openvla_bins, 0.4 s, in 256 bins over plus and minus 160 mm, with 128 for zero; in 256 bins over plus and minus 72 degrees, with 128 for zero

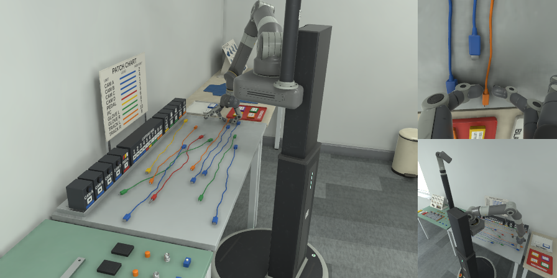R 109 -102 2287, -9 88 47, -95 -21 21, 16, tips 0 -21 158, 30 125 157, 0 18 160, -30 125 157. Base. Camera 820, 1 -92 -40

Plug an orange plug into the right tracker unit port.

125 100 112 128 128 127 27 128 128 128 128 128 128 128 128 128 128 128 128 128 128 128
